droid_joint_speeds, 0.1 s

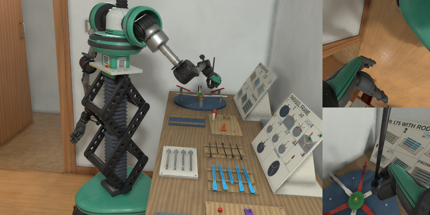R joints 31 37 -44 91 24 -49 77, 577 -148 884, 19 48 -86, 92 -40 -2, 7, tips 14 32 124, 16 63 125, 6 45 62, -10 42 56, -22 41 51. L joints -21 13 -3 31 3 -36 32, -163 356 489, -84 -16 -51, -36 -53 76, 96, tips 15 12 123, 21 -106 124, 4 -106 125, -13 -107 122, -28 -104 102. Torso joints 349. Base. Camera -861 -1580 1426, 56 76 -33, 81 -58 4

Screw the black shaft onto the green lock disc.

[-0.14, -0.36, -0.14, 0.03, -0.61, -0.13, 0.39, 1.00, 0.000, 0.000, 0.000, 0.000, 0.000, 0.000, 0.000, 0.000, 0.000, 0.000, 0.000, 0.000, 0.000, 0.000, 0.000, 0.02, -0.01, 0.00, -0.05, -0.01, 0.02, 0.01, 0.00, 0.000, 0.000, 0.000, 0.000, 0.000, 0.000, 0.000, 0.000, 0.000, 0.000, 0.000, 0.000, 0.000, 0.000, 0.000, 0.004, 0.000, 0.000, 0.00]
